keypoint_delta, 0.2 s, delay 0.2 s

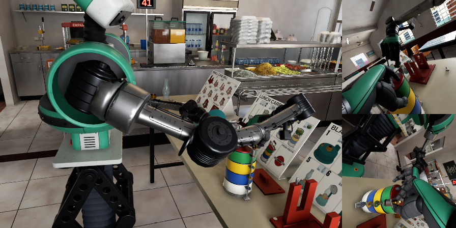R 303 409 807, 13 92 37, -88 -7 47, 3, tips 15 34 124, 16 60 126, 6 43 74, -10 40 66, -22 39 60. L 227 451 861, 38 84 -39, -79 51 34, 29, tips 15 -16 125, 15 -78 125, 6 -43 74, -10 -41 66, -22 -39 59. Base. Camera 646, 1 35 94, 100 -2 0

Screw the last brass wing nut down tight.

R505497511482510472506506483t501509497i501491498m500500497r500500497l501500497 L503509500504495498482512508t500500500i501513498m500500500r500500500l500500499 B500500500
